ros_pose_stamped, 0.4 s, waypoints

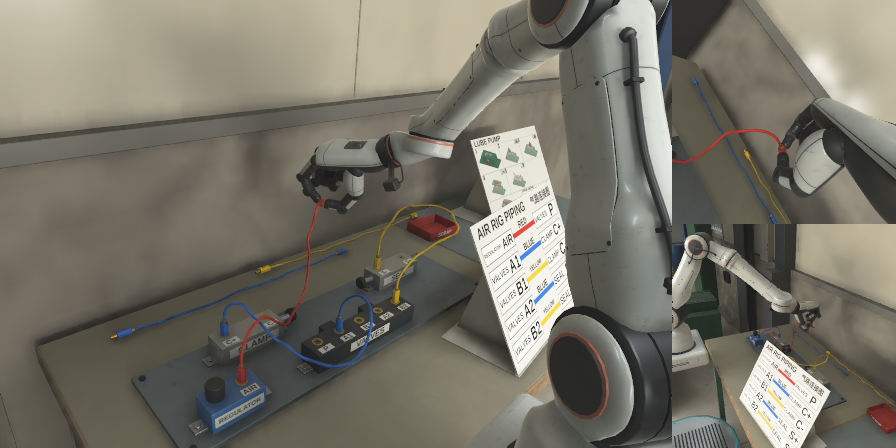R 719 -199 235, 43 -4 -90, 81 45 37, 0, tips 24 51 155, 26 81 156, 7 57 91, -14 58 82, -31 59 73. Base. Camera 3 441 627, 66 -63 -42, -67 -74 5
pose: {position: {x: 0.7187, y: -0.1987, z: 0.2355}, orientation: {x: 0.514, y: 0.828, z: 0.099, w: 0.200}}
gripper: {position: 0.0000}
thumb: {thumb_x: 0.0240, thumb_y: 0.0510, thumb_z: 0.1547}
index: {index_x: 0.0258, index_y: 0.0806, index_z: 0.1560}
middle: {middle_x: 0.0074, middle_y: 0.0568, middle_z: 0.0911}
ring: {ring_x: -0.0136, ring_y: 0.0580, ring_z: 0.0818}
little: {little_x: -0.0309, little_y: 0.0586, little_z: 0.0733}
base: {forward: 0.0000, left: 0.0000, turn_left: 0.000}

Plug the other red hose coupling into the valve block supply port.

pose: {position: {x: 0.6489, y: -0.1458, z: 0.2262}, orientation: {x: 0.499, y: 0.850, z: 0.166, w: -0.012}}
gripper: {position: 0.0004}
thumb: {thumb_x: 0.0277, thumb_y: 0.0729, thumb_z: 0.1419}
index: {index_x: 0.0304, index_y: 0.0600, index_z: 0.1435}
middle: {middle_x: 0.0074, middle_y: 0.0567, middle_z: 0.0910}
ring: {ring_x: -0.0138, ring_y: 0.0582, ring_z: 0.0817}
little: {little_x: -0.0301, little_y: 0.0587, little_z: 0.0738}
